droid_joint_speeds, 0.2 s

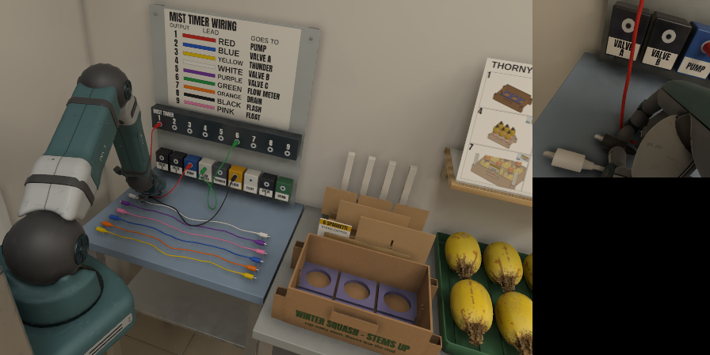R joints -29 57 102 -23 40, 585 335 -3, 1 45 -89, 100 -3 0, 0, tips 18 35 106, 18 57 108, 7 44 67. Torso joints 705. Camera -190 -500 779, 76 39 -52, 50 -86 9

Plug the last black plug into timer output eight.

[-0.01, -0.13, 0.16, -0.01, 0.08, 1.00, 0.001, 0.002, -0.007, 0.000, 0.000, 0.000, 0.001, 0.000, -0.010, 0.000]
